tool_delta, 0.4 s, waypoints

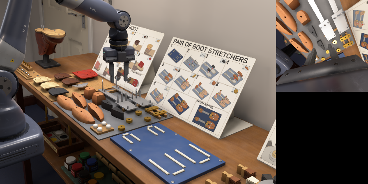R -66 433 1261, 0 100 0, 94 0 34, 42. Base. Camera 577, 1 36 93, 100 -2 0

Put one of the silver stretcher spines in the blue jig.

R581525539500500472500 B500499500
